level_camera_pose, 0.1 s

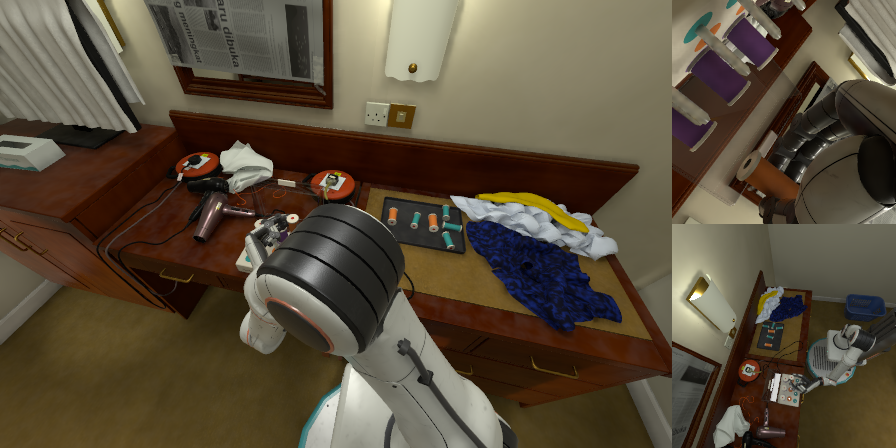R -127 552 493, 53 -14 83, -84 1 54, 24, tips 22 42 176, 33 88 178, 9 87 178, -14 60 80, -31 60 72. Base. Head 13 48. Camera 747, 0 74 67, 100 0 0
R468638373553486583416501554024t500500500i500500500m500500500r500500500l500500500 B500500500 E500500

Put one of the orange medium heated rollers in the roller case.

R468639373553486583416501554009t501509497i500495499m500496498l501500500
